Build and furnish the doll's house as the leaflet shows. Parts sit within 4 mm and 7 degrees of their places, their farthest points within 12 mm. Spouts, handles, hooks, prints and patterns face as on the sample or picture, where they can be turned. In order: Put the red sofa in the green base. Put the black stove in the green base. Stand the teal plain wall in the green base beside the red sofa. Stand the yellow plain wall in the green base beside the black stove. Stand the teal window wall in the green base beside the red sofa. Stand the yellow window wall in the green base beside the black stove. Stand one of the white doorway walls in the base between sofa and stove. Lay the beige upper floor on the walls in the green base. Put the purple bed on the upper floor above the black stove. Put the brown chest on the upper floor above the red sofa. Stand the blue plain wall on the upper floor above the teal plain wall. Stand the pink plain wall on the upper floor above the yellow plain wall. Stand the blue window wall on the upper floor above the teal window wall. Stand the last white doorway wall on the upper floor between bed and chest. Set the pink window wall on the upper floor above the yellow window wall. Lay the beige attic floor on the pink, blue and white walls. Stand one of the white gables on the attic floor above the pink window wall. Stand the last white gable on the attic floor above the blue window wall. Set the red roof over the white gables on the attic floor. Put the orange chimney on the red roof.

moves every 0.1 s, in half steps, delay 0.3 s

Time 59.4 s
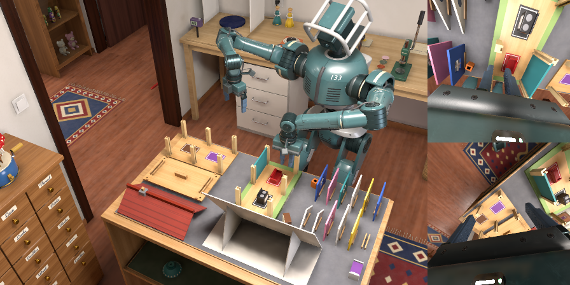C541 R505785641500600500558500419110e499742715 L557816571499600500413500550024e627741550

L578502427e584508490
L578502427e582506496
L576502428
L578502427
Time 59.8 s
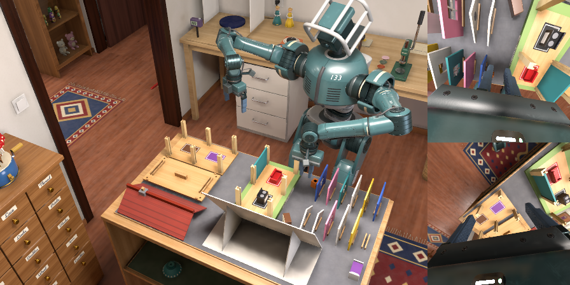C541 R505785641500600500558500419110e499742715 L574817555500600500413500550024e647743545

L578504427
L578506427
L578508427
L577510430
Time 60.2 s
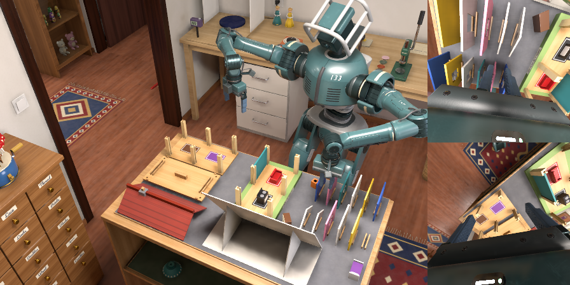C541 R505785641500600500558500419110e499742715 L591817539500600499413500550024e665746545

L568518437e544514512
L553528448
L532530466
L515530484
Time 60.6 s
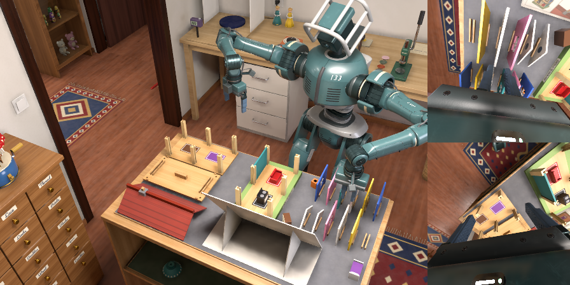C541 R505785641500600500558500419110e499742715 L608819524500600499413500550024e679752547

L505522496
L500510500
hold
hold
